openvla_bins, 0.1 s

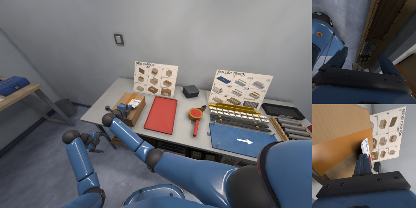R -193 20 768, 26 -30 92, 13 -93 -34, 0. L -364 275 730, 37 46 81, 14 -89 44, 94. Base. Camera 703, 0 -70 -72

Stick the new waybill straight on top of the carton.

127 131 130 128 128 128 1 128 128 128 128 128 128 254 128 128 128
